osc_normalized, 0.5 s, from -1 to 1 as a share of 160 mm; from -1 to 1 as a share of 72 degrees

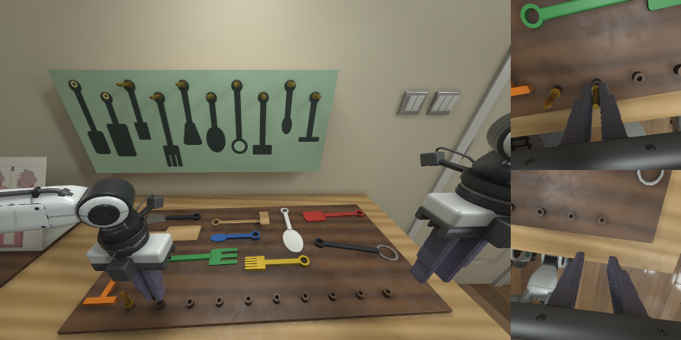R 352 -330 179, 0 0 -100, 2 -100 0, 34. L 383 225 67, 1 0 -100, 0 -100 0, 11. Base. Head -1 27. Camera 162 -1 492, 89 -1 -45, -1 -100 0

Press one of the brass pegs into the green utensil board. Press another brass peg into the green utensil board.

[0.000, 0.000, 0.000, 0.000, 0.000, 0.000, 0.47, 0.301, 0.240, 0.548, 0.001, -0.194, -0.001, 1.00, 0.000, 0.000, 0.000, 0.000, 0.000]
